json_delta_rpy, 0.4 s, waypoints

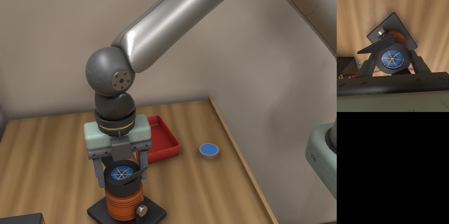R 613 77 116, 0 0 -100, -99 -10 0, 69. Camera 600 577 591, -13 -82 -56, -99 16 -1

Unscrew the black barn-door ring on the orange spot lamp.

{"arm": {"rotation": {"roll": 0.0, "pitch": 0.0, "yaw": 9.6}, "grip": 0.54}}
